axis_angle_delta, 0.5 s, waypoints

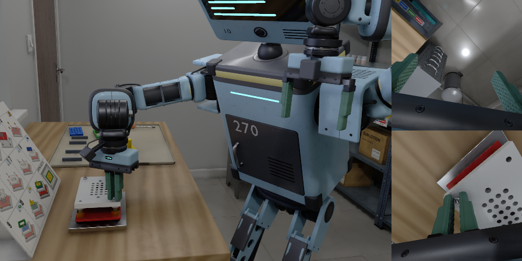R 541 -115 85, -1 1 -100, 48 -88 -1, 10. L 332 277 337, 0 0 -100, 0 100 0, 110. Base. Camera 994 616 491, -68 -68 -26, -72 70 5

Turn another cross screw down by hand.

right position: -0.1 -0.1 0.1; rotation: -0.01 0.00 -1.00 64.6; gripper: 0.0
left position: 0.0 0.0 0.0
base: 0.0 0.0 0.0
